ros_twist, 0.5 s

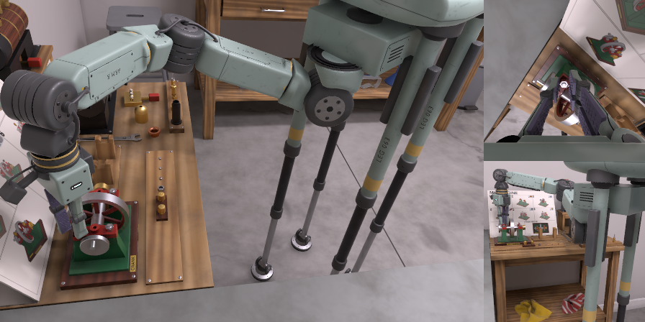R 823 -58 117, 0 0 -100, 10 -100 0, 17. Base. Camera 955 425 666, -56 -51 -65, -73 68 9

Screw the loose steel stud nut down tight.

twist: {linear: {x: -0.001, y: -0.005, z: 0.000}, angular: {x: 0.00, y: 0.01, z: -1.50}}
gripper: {position: 0.010}
cmd_vel: {linear: {x: 0.000, y: 0.000}, angular: {z: 0.000}}
